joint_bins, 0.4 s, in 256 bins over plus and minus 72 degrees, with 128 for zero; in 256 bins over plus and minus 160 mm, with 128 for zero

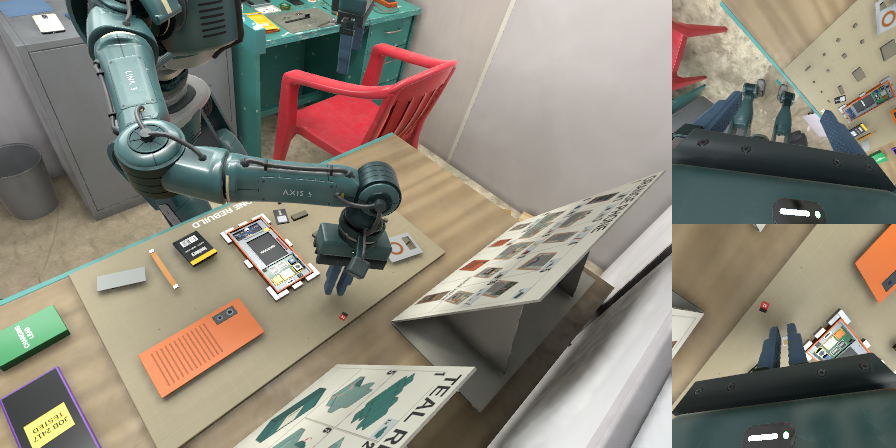R joints 70 53 -69 70 70 -100 83, 511 -437 48, -13 -16 -98, -92 -35 18, 11. L joints 111 6 -86 83 -70 98 -101, 414 -48 273, 0 0 -100, 0 -100 0, 110. Torso joints 404. Base. Camera 543 -834 614, -9 69 -72, 96 25 12

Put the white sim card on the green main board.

127 134 117 156 126 111 211 20 128 128 128 128 128 128 128 255 129 128 128 128
